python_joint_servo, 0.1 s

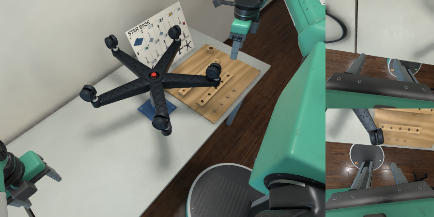R joints 106 61 -74 139 -58 104 -101, 327 -240 403, -7 0 -100, 7 -100 0, 56. L joints 103 65 -94 97 97 -97 21, 576 420 338, 0 -1 -100, -20 -98 0, 72. Torso joints 628. Base. Camera 243 350 843, 32 -47 -82, -85 -52 -3
right.servo_j([1.848, 1.072, -1.293, 2.423, -1.010, 1.810, -1.763])
right.gripper.move(0.056)
left.servo_j([1.806, 1.130, -1.643, 1.701, 1.691, -1.692, 0.369])
left.gripper.move(0.072)
torso.move(0.628)
base.move(0.000, 0.000, 0.000)

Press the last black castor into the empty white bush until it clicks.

finish()
